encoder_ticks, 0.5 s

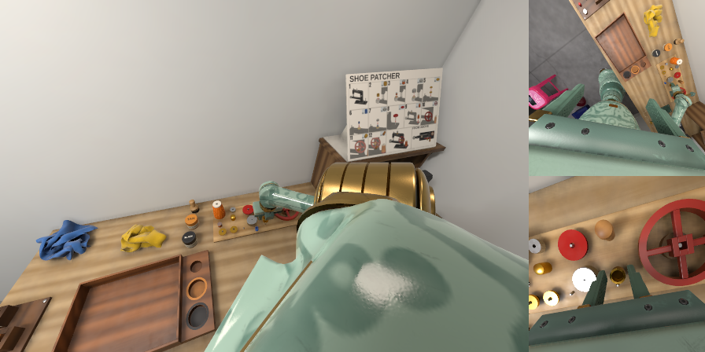R joints -17 39 6 105 53 -88 80, 312 -473 796, 19 -18 -96, -73 -68 -2, 37. L joints 140 12 -100 76 -91 126 -160, 410 38 1367, 0 0 -100, 0 -100 0, 110. Torso joints 404. Base. Head -60 42. Camera 86 -73 1448, 37 -64 -67, -87 -50 0
1855,2494,2115,3239,2649,1049,2959,37,3637,2188,905,2917,1012,3476,227,110,404,0,0,2048,1365,2525

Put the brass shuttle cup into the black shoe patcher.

1857,2493,2115,3238,2650,1046,2962,22,3637,2188,905,2917,1012,3476,227,110,404,0,0,2048,1366,2525
